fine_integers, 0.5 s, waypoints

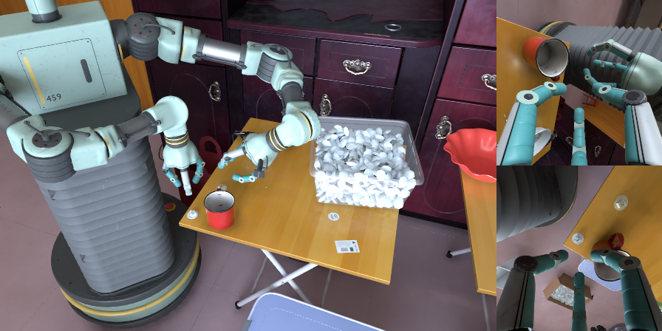R 289 219 677, 0 3 -100, 65 76 2, 39, tips 0 -28 146, 24 14 146, -24 14 146. L 337 336 735, -47 -61 -64, 20 -78 60, 46, tips 0 31 147, 27 -16 147, -27 -15 146. Camera 1108 68 1410, -71 29 -64, 41 91 -3
28939,21927,67655,-10812,-29357,-402,3888,0,-2760,14568,2361,1403,14568,-2356,1372,14570,33695,33628,73499,23611,323,-6863,4583,0,3130,14659,2660,-1550,14674,-2651,-1539,14644

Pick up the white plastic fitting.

28874,22028,58577,-10756,-29166,-1063,4140,0,-2920,14678,2498,1417,14665,-2442,1439,14666,33704,33635,73472,23614,320,-6864,4555,0,3139,14658,2608,-1513,14674,-2607,-1480,14642
